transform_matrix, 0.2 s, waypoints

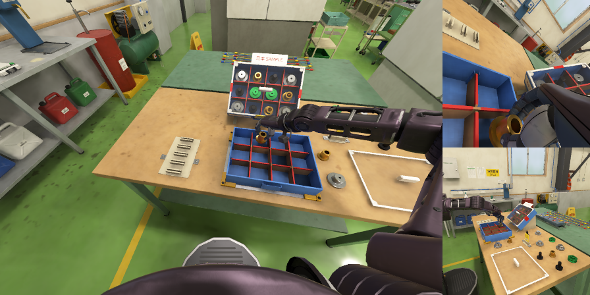R 542 -172 80, 12 4 -99, 75 65 12, 25, tips 13 21 104, 20 57 105, 5 59 106, -8 36 47, -18 35 43. Base. Head 0 52. Camera 126 -3 528, 62 0 -79, 0 -100 0
matrix: -0.648 0.752 0.123 0.542 0.760 0.648 0.044 -0.172 -0.047 0.122 -0.991 0.080; gripper: 0.025; thumb: 0.013 0.021 0.104; index: 0.020 0.057 0.105; middle: 0.005 0.059 0.106; ring: -0.008 0.036 0.047; little: -0.018 0.035 0.043
base: 0.000 0.000 0.000
head: 0.000 0.907

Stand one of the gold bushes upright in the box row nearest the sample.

matrix: -0.648 0.751 0.124 0.542 0.760 0.648 0.044 -0.172 -0.048 0.123 -0.991 0.052; gripper: 0.011; thumb: 0.014 0.038 0.099; index: 0.019 0.051 0.103; middle: 0.005 0.049 0.102; little: -0.018 0.034 0.043
head: 0.000 0.905
